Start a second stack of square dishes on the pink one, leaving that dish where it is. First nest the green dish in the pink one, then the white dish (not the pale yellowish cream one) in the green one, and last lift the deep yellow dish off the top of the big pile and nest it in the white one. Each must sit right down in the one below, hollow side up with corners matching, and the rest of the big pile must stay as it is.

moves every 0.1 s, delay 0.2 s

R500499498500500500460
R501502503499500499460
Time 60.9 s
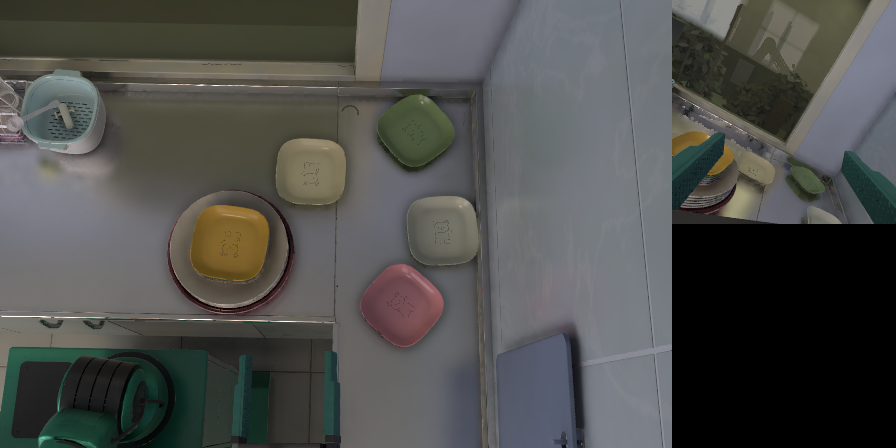C576 R479772268502509600594465501128e395736165

R504506510497500498460
R508513522493500497460
R512519533489501496460
R513524541487501495460
R515526544486501494467e526459554
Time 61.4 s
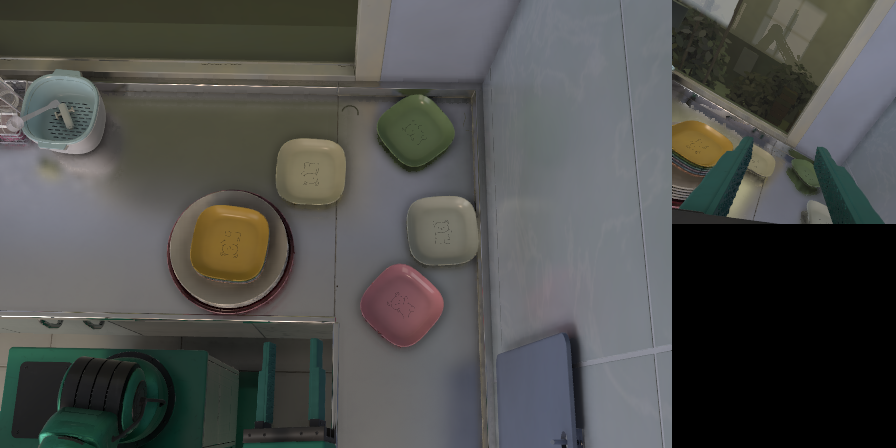C576 R482777277502518598592461505048e399729172

R515527544486501494500e527461557
R515526543487502494500e525467556
R515526545487502494500e525470556
R515525544487501494500
R515525544486501493500
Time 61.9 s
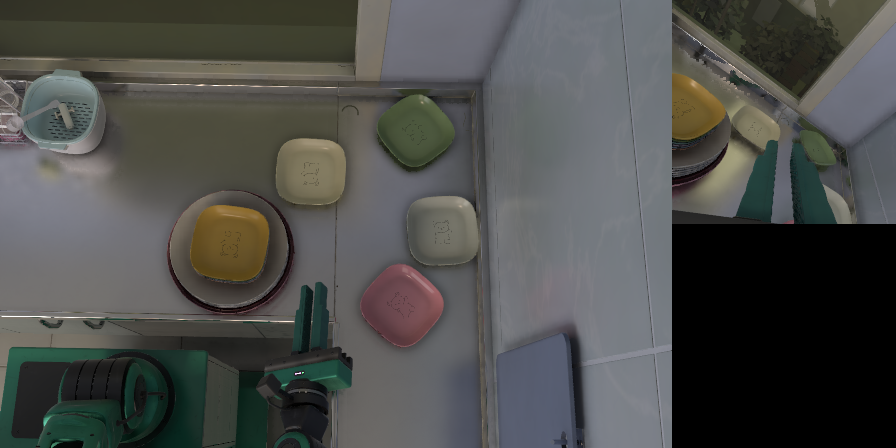C576 R490792301506541591588454514015e411713196

R516525545486502493500
R515525544487502494500
R515524542487502494500
R515522540487502494500e530498532
R515521539487502493500e539506518
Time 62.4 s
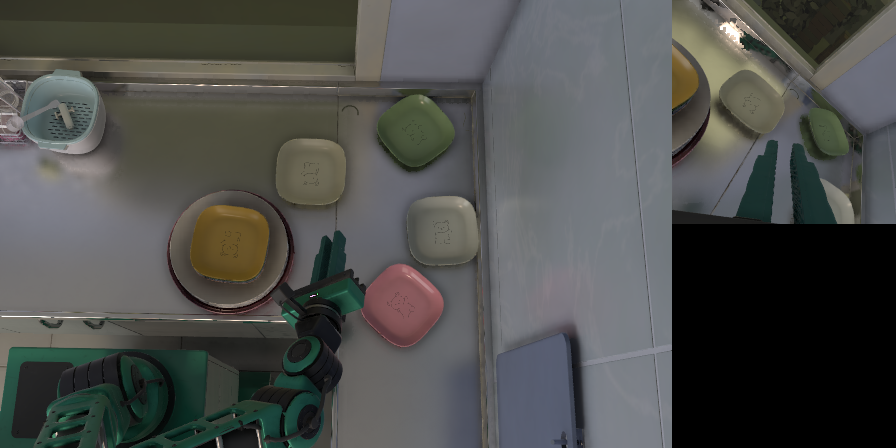C576 R498806325513561578583450525015e423706217

R515521537488502494500e548512514
R513520537488502494500e553514521
R513520535487502494500e556517528
R515520535486502494500e559520537
R515520534487502494500e559523546
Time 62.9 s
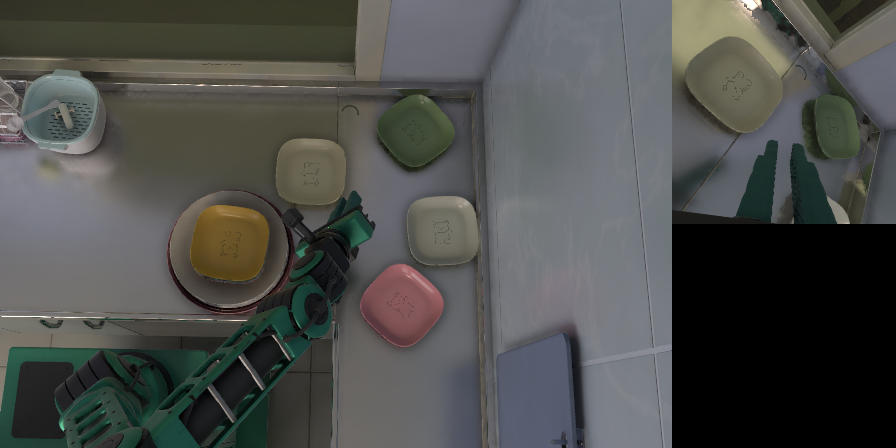C576 R506818346521575562577448536015e444711223

R515520534486501493500e557526555
R515521533485501493500e555530563
R515521531486502494500e546530570
R514519526487502494500e531524572
R512515521488502494500
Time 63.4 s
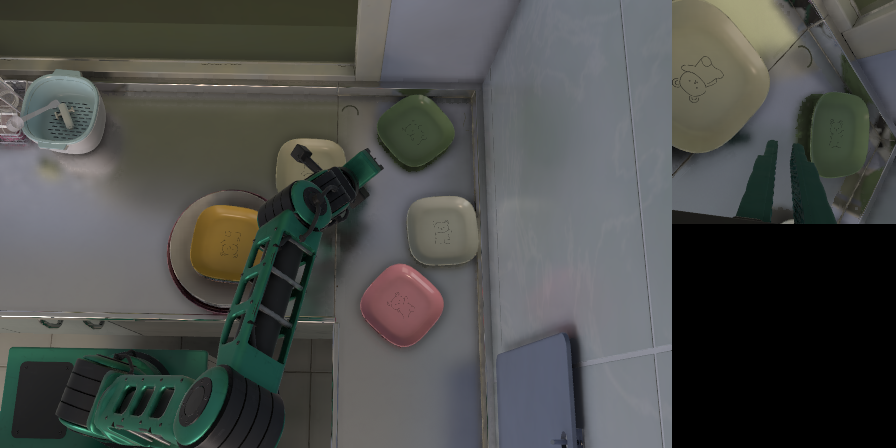C576 R515829364531585542572450548015e469723245

R508510513491502496500
R505506508494501497500
hold
hold
R501499498
